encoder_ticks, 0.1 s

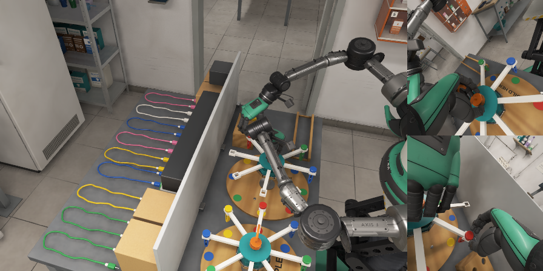R joints 112 54 -113 98 99 -41 3, 560 -163 158, 2 5 -100, 78 63 4, 20, tips 11 27 124, 22 63 125, 6 62 125, -10 43 56, -22 41 51. L joints 84 20 -73 80 108 -79 -55, 457 -53 166, 0 0 -100, 38 92 0, 29, tips 17 -23 124, 23 -67 126, 3 -66 125, -12 -62 122, -28 -64 109. Torso joints 289. Base. Camera 451 790 1023, 22 -70 -68, -96 -29 -1
3325,2659,764,3159,3174,1583,2078,20,11,27,124,22,63,125,6,62,125,-10,43,56,-22,41,51,2999,2277,1217,2963,3273,1148,1422,29,17,-23,124,23,-67,126,3,-66,125,-12,-62,122,-28,-64,109,289,0,0,2048

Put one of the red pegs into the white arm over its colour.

3337,2676,766,3124,3212,1557,2036,31,13,23,124,23,69,125,6,69,125,-10,43,59,-22,40,52,2997,2322,1209,3040,3224,1224,1570,43,16,-16,124,22,-77,125,3,-78,125,-12,-75,122,-28,-76,109,289,0,0,2048
